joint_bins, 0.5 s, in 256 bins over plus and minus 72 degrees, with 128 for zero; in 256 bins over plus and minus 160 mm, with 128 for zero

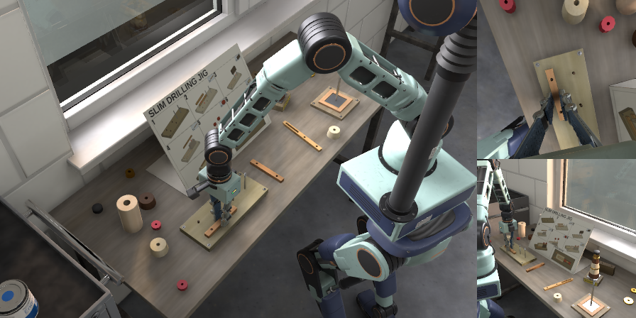R joints -70 45 -4 103 6 32 131, 223 452 42, 0 0 -100, 93 36 0, 15. Torso joints 343. Base. Camera -482 812 1135, 59 -35 -73, -51 -86 0

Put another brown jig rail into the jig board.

128 128 128 128 128 127 128 52 128 128 128 128
